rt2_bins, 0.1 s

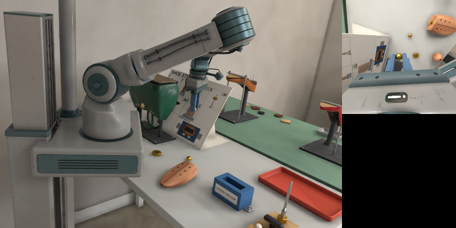R 390 234 198, 0 -1 -100, -58 -81 0, 18. Base. Camera 104 -886 555, 16 93 -32, 99 -14 9

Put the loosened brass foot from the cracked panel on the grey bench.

0 134 117 110 129 128 90 254 128 128 128
